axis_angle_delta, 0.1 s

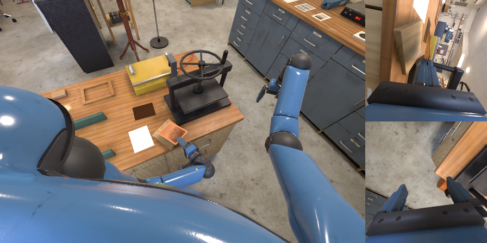R 683 -216 224, 0 0 -100, 0 100 0, 94. L 408 159 52, 53 82 -23, 12 19 97, 2. Camera 94 23 822, 48 18 -86, 35 -94 0

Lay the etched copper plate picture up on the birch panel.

right position: 0.0 0.0 0.0
left position: 0.2 0.4 -1.7; rotation: 0.80 -0.60 -0.03 0.3; gripper: 0.0
